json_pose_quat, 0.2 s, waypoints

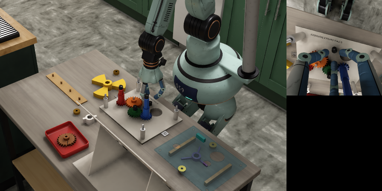R 277 40 47, -1 0 -100, 26 97 0, 30, tips 0 -23 147, 19 11 146, -20 12 147. Base. Camera 1171 1030 1115, -51 -59 -63, -77 64 2
{"arm": {"position": [0.277, 0.040, 0.047], "rotation": [0.004, -0.129, -0.992, 0.000], "gripper": 0.030, "thumb": [0.000, -0.023, 0.147], "index": [0.019, 0.011, 0.146], "middle": [-0.020, 0.012, 0.147]}, "base": [0.000, 0.000, 0.000]}

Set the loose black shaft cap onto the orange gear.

{"arm": {"position": [0.276, 0.040, 0.025], "rotation": [0.004, -0.130, -0.992, -0.001], "gripper": 0.029, "thumb": [0.000, -0.023, 0.146], "index": [0.020, 0.012, 0.146], "middle": [-0.020, 0.012, 0.146]}, "base": [0.000, 0.001, 0.000]}
